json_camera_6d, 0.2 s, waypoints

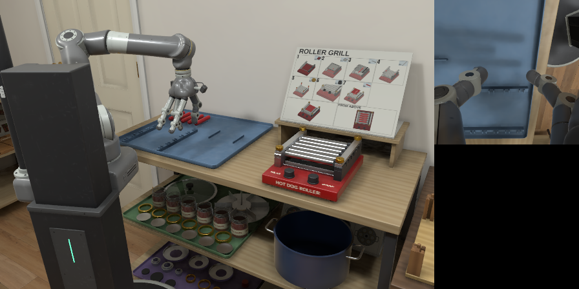R -115 -91 1464, 5 92 39, -61 34 -72, 59, tips 0 -41 179, 30 118 163, 0 41 181, -30 121 160. Base. Camera 620, -5 -92 -39
{"arm": {"position": [-0.115, -0.091, 1.464], "rotation": [0.791, 0.201, -0.577, -0.609, 0.338, -0.718], "gripper": 0.059, "thumb": [0.000, -0.041, 0.179], "index": [0.030, 0.118, 0.163], "middle": [0.000, 0.041, 0.181], "ring": [-0.030, 0.121, 0.160]}, "base": [0.000, 0.000, 0.000]}

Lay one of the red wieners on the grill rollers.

{"arm": {"position": [-0.115, -0.091, 1.464], "rotation": [0.791, 0.201, -0.577, -0.609, 0.337, -0.718], "gripper": 0.148, "thumb": [0.000, -0.091, 0.176], "index": [0.030, 0.095, 0.176], "middle": [0.000, 0.087, 0.179], "ring": [-0.030, 0.093, 0.177]}, "base": [0.000, 0.000, 0.000]}
